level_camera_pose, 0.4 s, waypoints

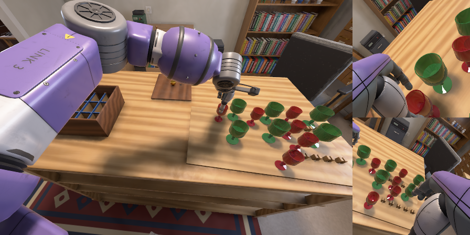R 404 167 39, 0 100 0, 34 0 94, 96, tips 15 -12 123, 21 106 124, 4 106 125, -13 107 122. L 196 362 394, 0 100 0, -49 0 -87, 32, tips 15 -15 125, 15 -79 126, 6 -44 74, -10 -41 66. Base. Head 20 48. Camera 457, 0 74 67, 100 0 0
R601542260500600500534500594096t500500500i500500500m500500500r500500500 L549590348500600500451500413032t500500500i500500500m500500500r500500500 B500500500 E500500

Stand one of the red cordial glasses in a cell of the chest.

L549592349500600500451500413027t500495500i500505500
